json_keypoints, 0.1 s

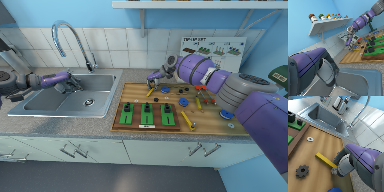R 654 -35 21, 0 0 -100, 40 92 0, 8, tips 15 32 125, 23 57 125, 6 55 126, -10 40 61. L 519 333 114, 28 -41 -87, -62 61 -49, 0, tips 21 -44 80, 17 -48 125, 6 -43 74, -10 -40 66. Base. Head 2 44. Camera 162 3 424, 72 3 -69, 4 -100 0
{"right": {"points": [653.7, -35.1, 140.9, 648.2, -48.0, 20.9, 659.5, -21.8, 21.0], "thumb": [15.2, 32.4, 124.6], "index": [23.1, 56.6, 125.1], "middle": [6.4, 55.2, 125.5], "ring": [-9.9, 40.2, 61.3]}, "left": {"points": [485.4, 382.7, 218.2, 513.3, 339.6, 109.2, 525.6, 327.4, 119.1], "thumb": [21.3, -43.7, 80.4], "index": [17.5, -48.3, 124.7], "middle": [6.0, -43.3, 74.4], "ring": [-9.9, -39.9, 66.0]}, "base": [0.0, 0.0, 0.000], "head": [0.036, 0.766]}

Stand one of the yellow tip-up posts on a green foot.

{"right": {"points": [653.8, -35.1, 140.5, 650.0, -44.0, 20.5, 657.9, -25.7, 20.6], "thumb": [17.2, 56.2, 115.6], "index": [21.2, 46.5, 120.8], "middle": [5.4, 43.3, 119.9], "ring": [-9.9, 40.7, 58.4]}, "left": {"points": [485.6, 382.8, 218.1, 513.5, 339.7, 109.2, 525.8, 327.5, 119.0], "thumb": [21.8, -44.1, 80.3], "index": [17.4, -48.3, 125.0], "middle": [6.1, -43.3, 74.8], "ring": [-9.8, -39.9, 66.3]}, "base": [0.0, -0.2, 0.000]}
